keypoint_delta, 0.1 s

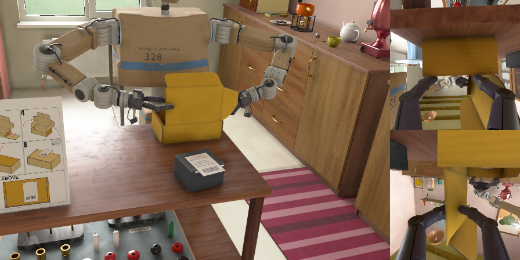R -52 547 1296, 100 8 3, -3 3 100, 15, tips 0 -18 145, 0 14 143. L 121 613 1425, -90 33 -30, 32 0 -95, 70, tips 0 44 146, 0 -43 147. Base. Camera 1497, 3 44 90, 100 -6 0

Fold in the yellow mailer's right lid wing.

R508500500500501514500500488t500507498i500493499 L497510500501504498500504507t500503500i500501500 B500500500
